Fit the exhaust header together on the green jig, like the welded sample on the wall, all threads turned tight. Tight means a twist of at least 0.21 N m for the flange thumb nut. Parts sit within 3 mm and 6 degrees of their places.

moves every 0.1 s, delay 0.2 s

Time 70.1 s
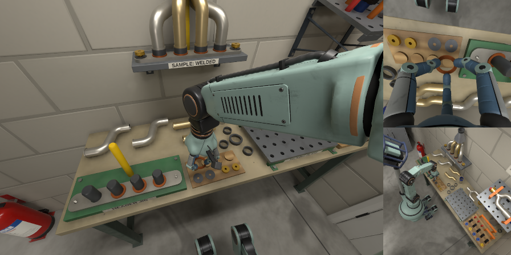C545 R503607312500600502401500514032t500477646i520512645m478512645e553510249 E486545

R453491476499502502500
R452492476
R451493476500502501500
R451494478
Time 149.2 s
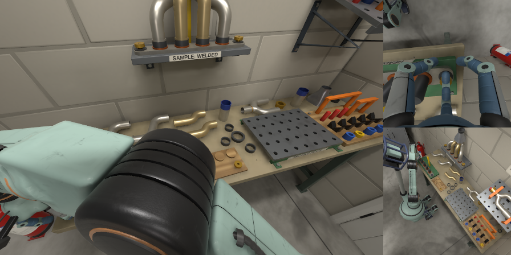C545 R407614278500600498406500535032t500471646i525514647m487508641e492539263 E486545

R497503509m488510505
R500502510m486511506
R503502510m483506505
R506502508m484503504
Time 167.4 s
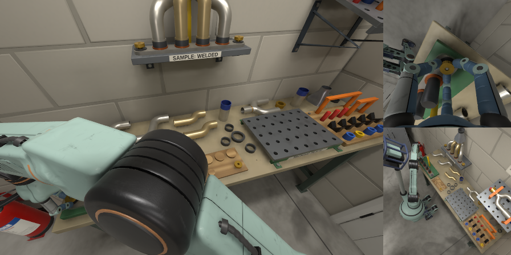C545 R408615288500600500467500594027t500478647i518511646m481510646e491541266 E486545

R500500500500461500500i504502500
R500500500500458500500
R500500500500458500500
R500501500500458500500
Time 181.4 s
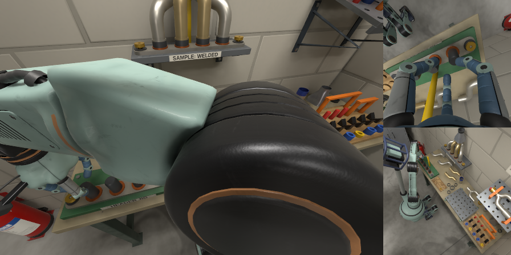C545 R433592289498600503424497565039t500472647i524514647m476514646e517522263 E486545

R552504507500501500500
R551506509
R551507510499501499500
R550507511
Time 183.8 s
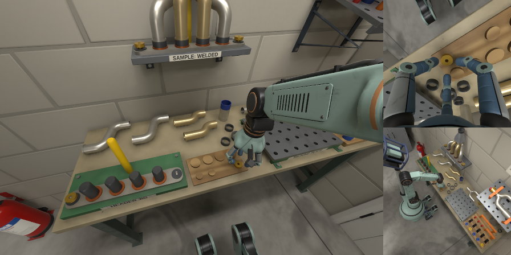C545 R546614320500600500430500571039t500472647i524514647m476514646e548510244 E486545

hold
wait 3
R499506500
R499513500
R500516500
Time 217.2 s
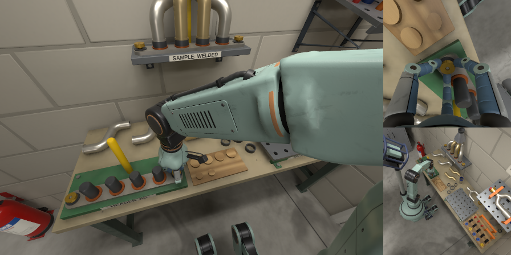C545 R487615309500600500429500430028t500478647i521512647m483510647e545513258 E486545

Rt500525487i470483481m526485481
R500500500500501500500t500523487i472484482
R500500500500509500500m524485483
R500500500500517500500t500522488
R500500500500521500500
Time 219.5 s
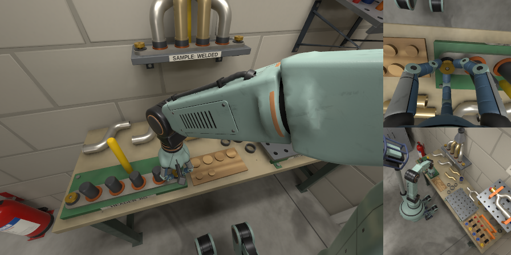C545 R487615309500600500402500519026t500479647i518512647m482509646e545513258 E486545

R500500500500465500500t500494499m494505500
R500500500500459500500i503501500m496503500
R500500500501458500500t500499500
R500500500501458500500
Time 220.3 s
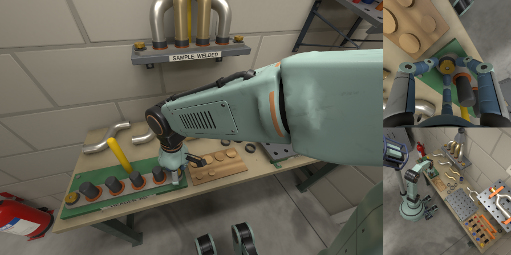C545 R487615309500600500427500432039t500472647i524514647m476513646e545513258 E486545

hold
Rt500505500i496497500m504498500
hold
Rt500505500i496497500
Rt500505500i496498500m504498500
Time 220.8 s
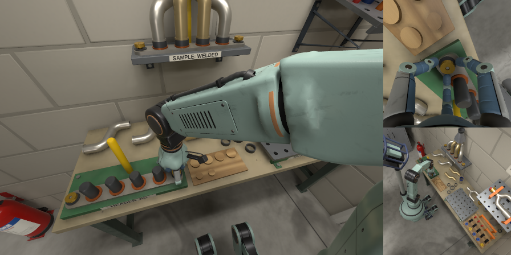C545 R487615309500600500429500430035t500475647i522513647m478512646e545513258 E486545

Rt500505500i499500500m504498500
Rt500501500
R500500500t500500499m504498500
Rt500508497i491494496m507496497
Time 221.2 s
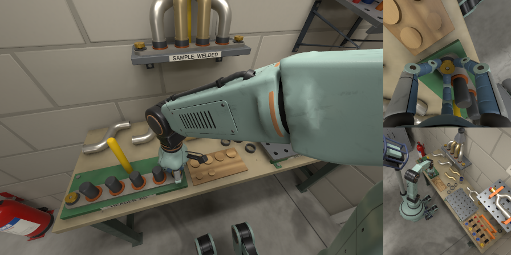C545 R487615309500600500429500430027t500479647i520512647m482510646e545513258 E486545

Rt500520491i476486487m521488488
Rt500524488i471483482m526485482
R500500500500501500500i472484482m526485482
R500500500500509500500t500523487i472484481m526485481
R500500500500517500500t500524487i472483481m526484481
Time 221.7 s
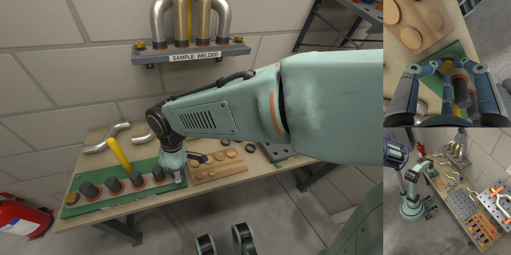C545 R487615309500600500429500430023t500481646i518511646m484509646e545513258 E486545

R500500500500521500500i471483480m527484480
R500499500500522500500t500525486i470482479
R500499500500521500500m528483480
R499500500500521500500t500526485i469482478m529483478
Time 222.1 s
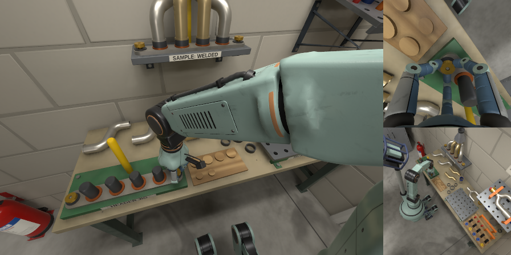C545 R487615309500600500411500454023t500481646i518511646m484509646e545513258 E486545

R499500499500521500500i468482477m529482478
R499499499500521500500t500528483i467481475m531481476
R499499500500522500500t500530481i465479472m533480472
R499499500500522501500m534481472
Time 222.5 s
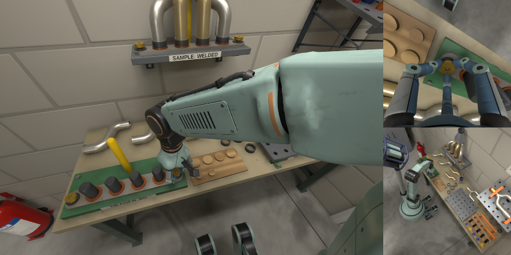C545 R487615309501600500401501484022t500481646i518511646m484509646e545513258 E486545

R499499500500521501500
R499499500500520500500
R499500500500512500500
hold
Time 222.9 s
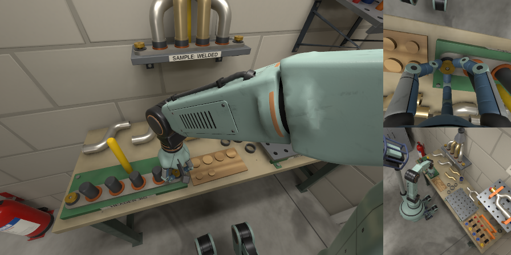C545 R487615309500600500401500516023t500481646i519509646m485509645e545513258 E486545

Ri463482472m533479472
hold
Rt500524487i471485481m526483481
Rt500508496i489494495m510494495
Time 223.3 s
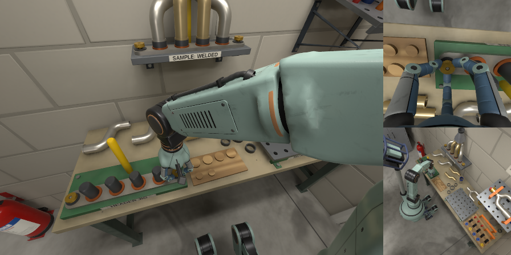C545 R487616309500600500402500519022t500481646i518509646m484509645e545513258 E486545

Rt500499500i501500500m500501500
Rt500497500i503501500m498502500
R499500499500496500500t500496500i505502500m496503500
R500500500500481500500t500494500i506503500m494504500
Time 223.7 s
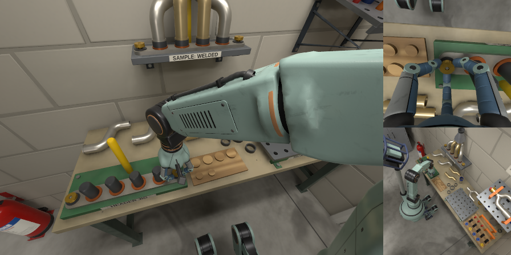C545 R487615309500600500402500519027t500478647i520510646m483510646e545513258 E486545

R500500500500466500500t500494499i503503500
R500500500500459500500t500497500
R500500500500458500500
R500500500501458500500t500501500
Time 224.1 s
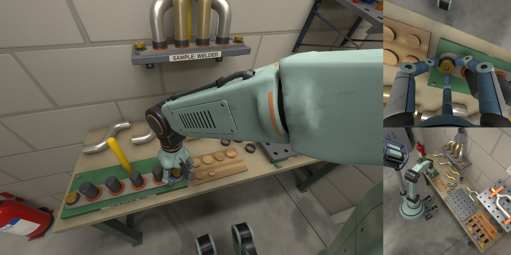C545 R487615309500600500403500476039t500472646i524513646m477513646e545513258 E486545

R500500500501461500500t500501500
R500500500500475500500
hold
hold
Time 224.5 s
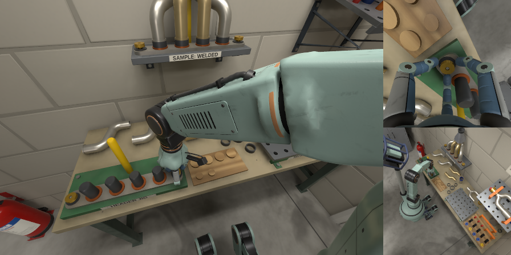C545 R487615309500600500428500430039t500472646i524514646m477514646e545513258 E486545

hold
Rt500505500i496498500m503498500
hold
Rt500505500i496498500
Rt500505500i496498500m503498500
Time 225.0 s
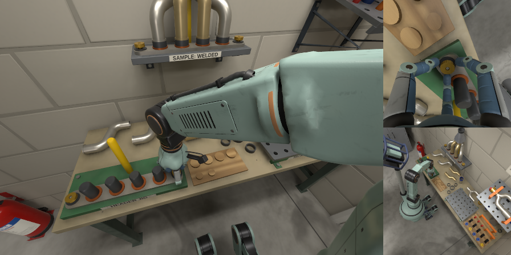C545 R487615309500600500429500430033t500476646i522512646m478512646e545513258 E486545

Rt500505500i496498500m503498500
Rt500499500i500501500m503498501
Rt500499500i501500500m503498501
Rm504498500
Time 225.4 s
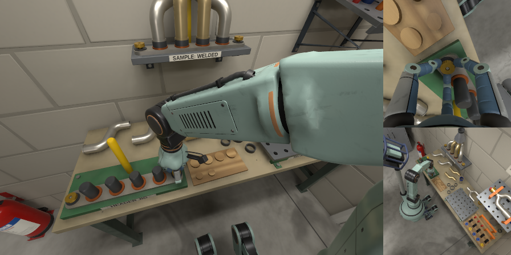C545 R487615309500600500429500430028t500478647i520512647m482510647e545513258 E486545

R500500500t500502499i498499499m502499499
Rt500511495i486492493m513493493
Rt500516493i480489490m519489489
Rt500518491i478487487m522487486
R500499500500505500500t500520490i475486485m525486484
R500499500500513500500t500521489i473485483m526485482
R500499500500519500500
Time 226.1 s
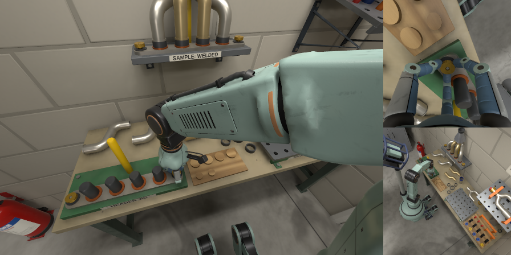C545 R487616309500600500427500432024t500481646i519510646m484509646e545513258 E486545

R500499499500521500500
R500499499500522500500t500522488i470486481m527484480
R500499499500522500500t500525486i466486478m530482477
R500500499500521500500t500528483i462486473m533481473
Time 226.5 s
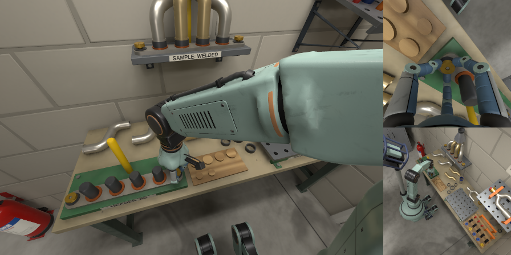C545 R487615309500600500410500457024t500481646i521507646m485509646e545513258 E486545

R500500499500522500500t500529482i460486471m534480471
R499499499500522500500i461487473
R499499499500522500500
R499499499500522500500
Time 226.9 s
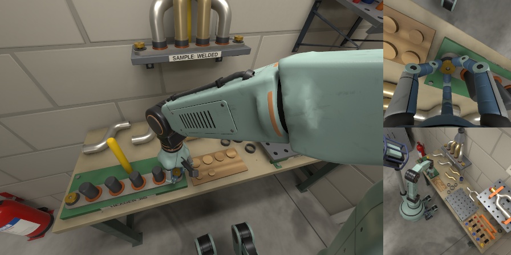C545 R487616309500600500401500488022t500482645i520506645m485509645e545513258 E486545

R499499499500522500500i460488473
R498499499500517500500
hold
R498499499t500528483i459489473m533479472
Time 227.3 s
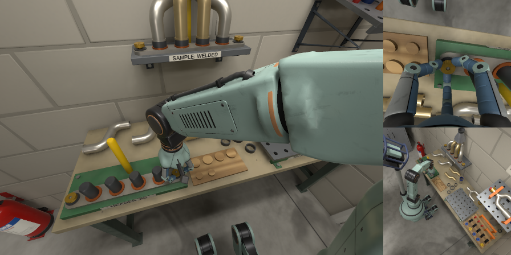C545 R487616309501600500402501518022t500482645i520506645m485509645e545513258 E486545

hold
hold
Rt500515493i478492489m519488488
Rt500501500i500499500m501500500
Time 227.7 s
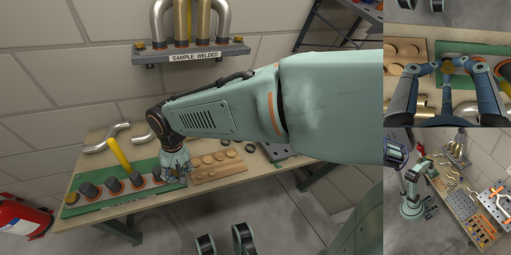C545 R487616309501600500402501519022t500482645i520507645m484508646e545513258 E486545

Rt500498500i502501500m499502500
R499500499500497500500t500497500i503502500m497503500
R499500499500482500500t500495499i504504500m494504500
R499500499500466500500t500494500i503505501m493505500
R500500500500458500500i501504500m495503500
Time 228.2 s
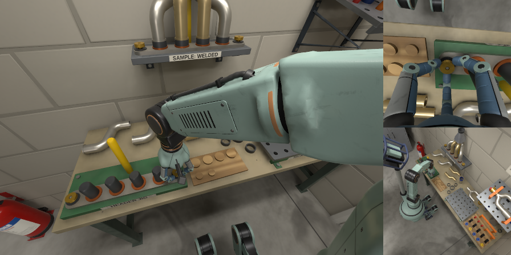C545 R487615309500600500401500514030t500477646i523508646m481510646e545513258 E486545

R500500500500457500500t500498500i499503500m498501500
R500500500500458500500i499502500
R500500500500461500500
R500500500500475500500
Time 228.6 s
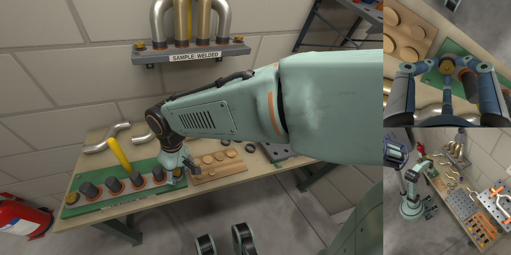C545 R487615309500600500411500454039t500472646i524513646m476514646e545513258 E486545

hold
hold
hold
Rt500503500i496498500m504498500
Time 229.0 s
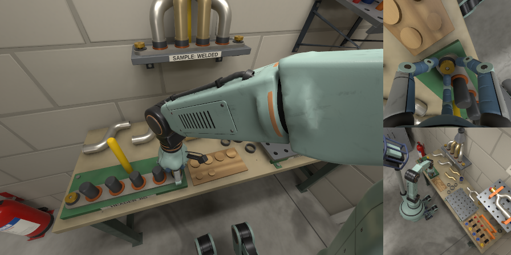C545 R487615309500600500429500429039t500472646i524514646m476514646e545513258 E486545

hold
Rt500503500
Rt500503500i496498500m504498500
Rt500503500i496498500
Rt500503500i496498500m504498500
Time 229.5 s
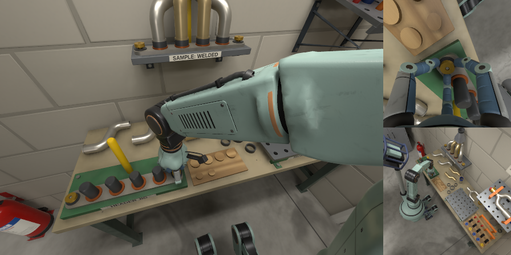C545 R487615309500600500429500430032t500476646i520512646m480512646e545513258 E486545

Rt500503501i501500500m504498500
Rt500499500i499499499m500499500
Rt500510496i484491492m514492493
Rt500520490i473484483m524486484
R500500501500505500500t500521489i472484482m526485482
R500500501500514500500
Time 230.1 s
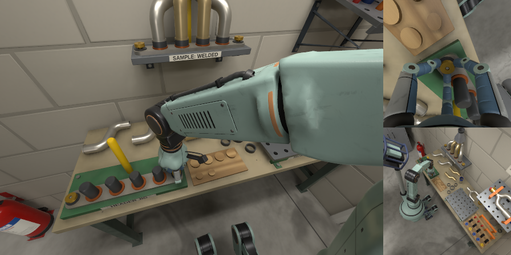C545 R487615309500600500429500430025t500479646i518511646m483509646e545513258 E486545

R500499500500519501500m525486484
R500499500500521501500t500522488i469483479m527484481
R500499500500517500500t500525486i465483475m529481477
Rt500527483i461483470m531478473
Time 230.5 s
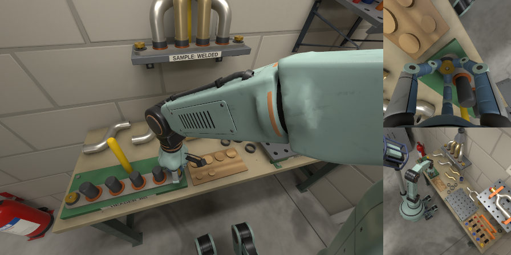C545 R487615309500600500416500446023t500480645i519508646m486511645e545513258 E486545

R500499500501502500500i461485471m529477474
Ri460486471m528476474
R500499500500501500500
hold
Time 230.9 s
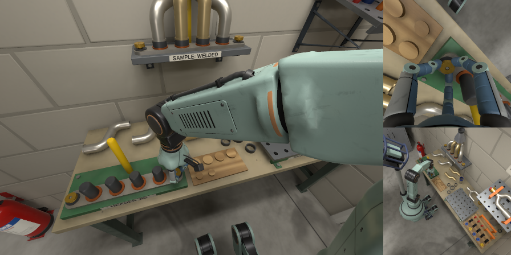C545 R487615309500600500410500456022t500481645i520506646m487512645e545513258 E486545

Ri460487472m528475474
hold
hold
R500499499i459488471m528474474
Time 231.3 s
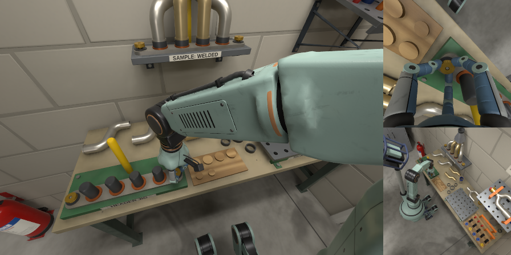C545 R487616309500600500410500456022t500481645i520506646m487512645e545513258 E486545

hold
hold
R500498499500506500500
R500498500500511500500
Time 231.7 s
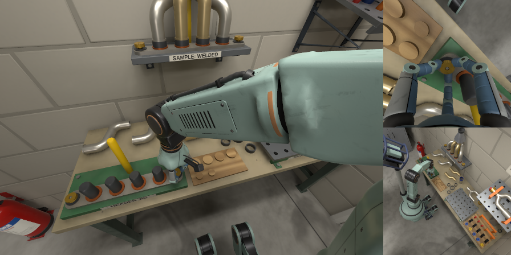C545 R487616309500600500410500456022t500481645i518508646m486511645e545513258 E486545

R500499500500509500500t501527484i460488471m528474473
hold
hold
R500498500501506500500
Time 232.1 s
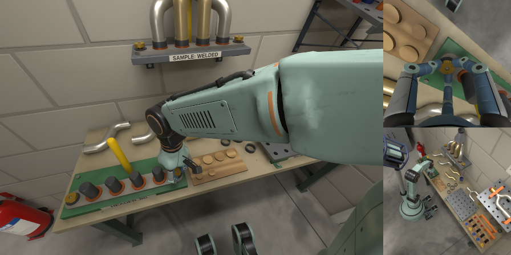C545 R487616309500600500406500466022t500480645i518508646m486511645e545513258 E486545

R500498500501511500500
R500498500500509500500
hold
Rt501527484i459488471m528473473
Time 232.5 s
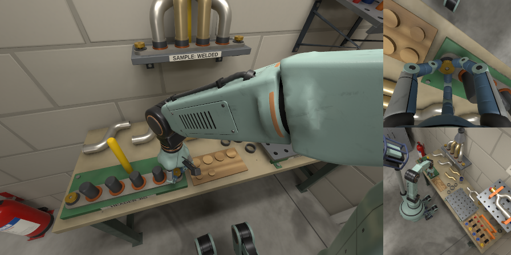C545 R487615309500600500403500474022t500480645i518508646m486510645e545513258 E486545

hold
hold
R500499500500507500500
R500499500500512500500t501527484i463486472m531476472
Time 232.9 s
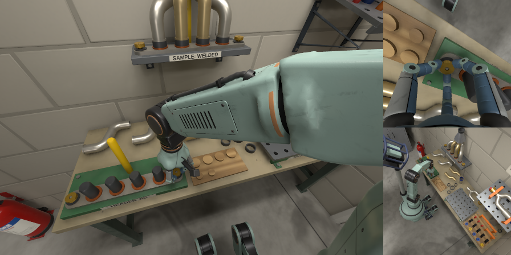C545 R487615309500600500403500476022t500480645i516510646m484509646e545513258 E486545

hold
R500498501500503500500
hold
hold
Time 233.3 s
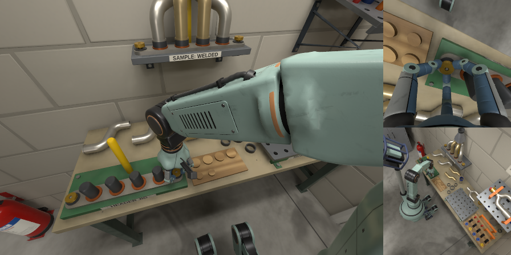C545 R487615308500600500401500485022t500480645i515511646m483508646e545513258 E486545

R500499501500507500500t501527484i465484473m532477472
R499499501500511500500
R500498501500508500500
hold
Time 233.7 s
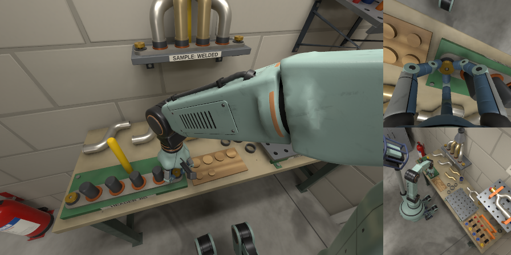C545 R487616309500600500400500492022t500480645i515512646m483508646e545513258 E486545

hold
R500499500501507500500t501527484i465483473m533477472
R500499500501512500500
R500498501500509500500
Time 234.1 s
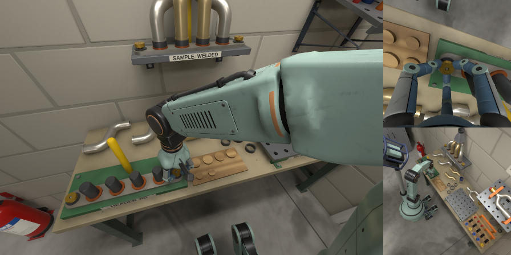C545 R487615309500600500400500497022t500480645i515511646m483508646e545513258 E486545

hold
hold
R500499500500506500500
R500499500500511500500
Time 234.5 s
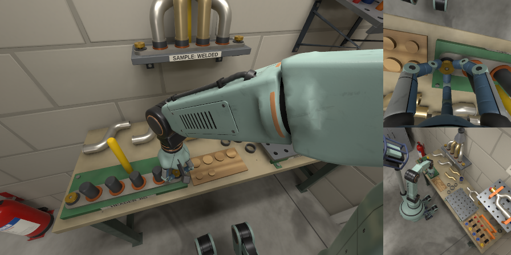C545 R487615309500600500400500507022t500480645i516511646m484509646e545513258 E486545

R500498500500509500500
hold
hold
R500499500500500500500t500521488i472486481m526482480
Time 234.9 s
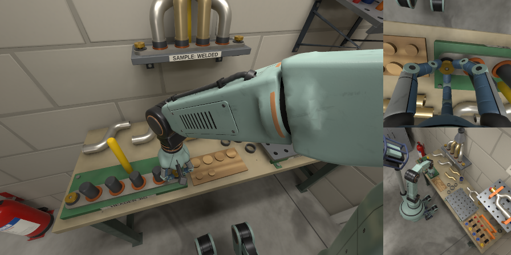C545 R487615309500600500402500517022t500480645i516510646m484509646e545513258 E486545

Rt500507497i489495495m510493495
R500498500500500500500t500499500i501500500m499500500
R500499500500497500500t500497500i502502500m498501500
R500499500500482500500t500496500i503503500m496502500
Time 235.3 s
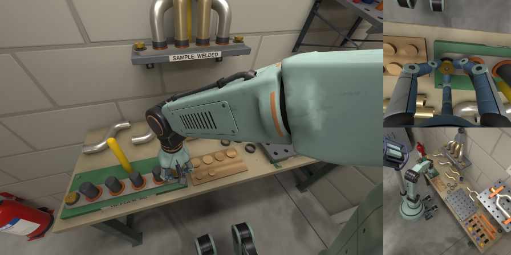C545 R487615309500600500401500517024t500479645i517510646m483510646e545513258 E486545

R500500500500467500500
R500500500500460500500
R500500500500459499500i503501500m497502500
R500500500500459500500t500499500i504501500m497502500
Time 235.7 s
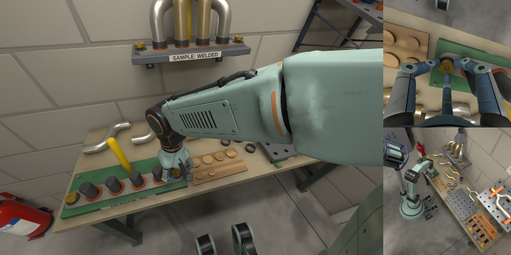C545 R487615309500600500401500483032t500475646i520513646m480511646e545513258 E486545

R500500500500461500500t500498501
R501500500501476500500
R500500500
R500500500500499500500
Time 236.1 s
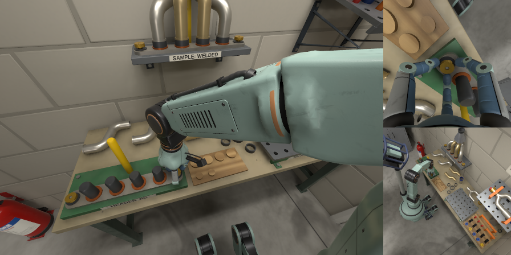C545 R487615309500600500427500432038t500473646i523514646m477513646e545513258 E486545

hold
hold
hold
hold
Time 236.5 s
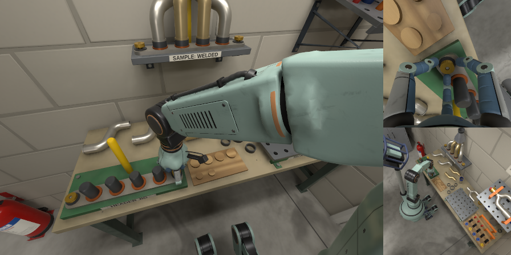C545 R487615309500600500429500430039t500473647i524514646m476513646e545513258 E486545

hold
R500501500
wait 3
Rt500505500i497498500m504498500
hold
Rt500505500i497498500
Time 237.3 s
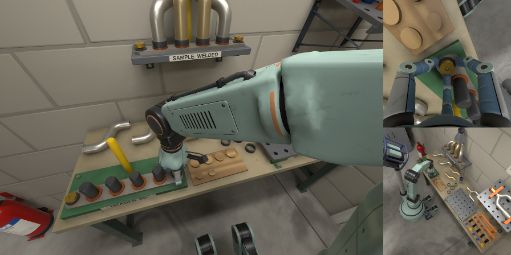C545 R487615309500600500429500430037t500474647i523514646m477513646e545513258 E486545

Rt500505500i496498500m504498500
Rt500505500i496498500m504498500
Rt500500499i496498500
Rt500499499i501500500m501499500
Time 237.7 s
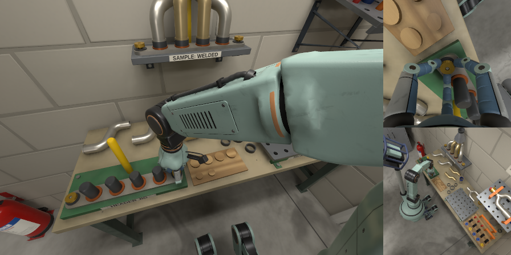C545 R487615309500600500429500430027t500479647i519512647m482511646e545513258 E486545

Rt500513495i486491493m514492493
Rt500524489i473484483m526485483
Rt500528485i468481477m531482477
R500500500500505500500t500527484i468482476m531482476
R500500500500514500500t500527484i468481476m531481476
